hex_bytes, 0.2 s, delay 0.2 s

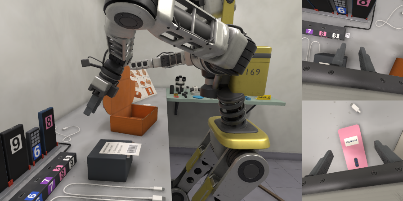R -246 277 1301, -37 93 -2, -5 -1 100, 101. L -197 185 623, -49 87 -2, 11 8 99, 32. Base. Camera 354, 1 23 97, 100 -2 0

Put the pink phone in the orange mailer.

7AC7F58AB80080080025A800800800800800800B48800800800
